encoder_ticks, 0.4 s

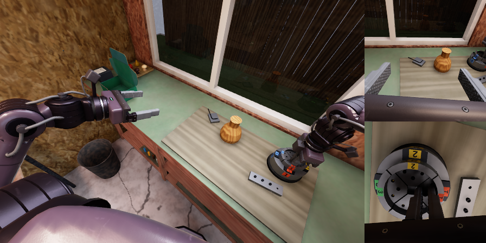R joints 101 44 -116 81 -74 10 39, 545 -297 100, -1 0 -100, -100 4 0, 8. L joints -34 44 61 144 -59 9 -100, 421 270 337, 79 -53 -31, -55 -84 3, 110. Torso joints 767. Base. Camera 128 28 637, 63 25 -74, 37 -93 0
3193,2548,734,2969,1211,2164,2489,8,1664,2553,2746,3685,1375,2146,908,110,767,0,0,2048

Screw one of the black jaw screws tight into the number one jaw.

3192,2551,738,2972,1212,2163,3104,0,1665,2554,2747,3685,1375,2147,908,110,766,0,0,2048
